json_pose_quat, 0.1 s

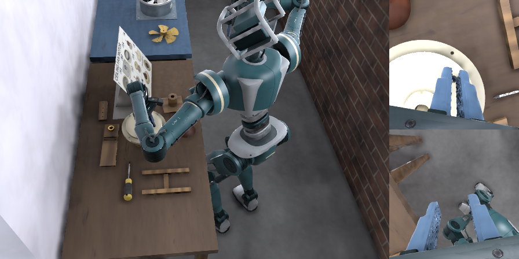R 427 -277 230, 1 1 -100, -66 -75 -1, 36. L 201 398 153, -26 -14 -96, -48 88 0, 8. Base. Camera -716 919 1371, 49 -41 -76, -62 -79 3
{"right": {"position": [0.427, -0.277, 0.230], "rotation": [0.006, -0.936, 0.351, -0.001], "gripper": 0.036}, "left": {"position": [0.201, 0.398, 0.153], "rotation": [0.144, 0.245, -0.958, 0.034], "gripper": 0.008}, "base": [0.000, 0.000, 0.000]}

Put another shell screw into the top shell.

{"left": {"position": [0.194, 0.390, 0.142], "rotation": [0.145, 0.207, -0.967, 0.029], "gripper": 0.000}, "base": [0.000, 0.000, -0.001]}
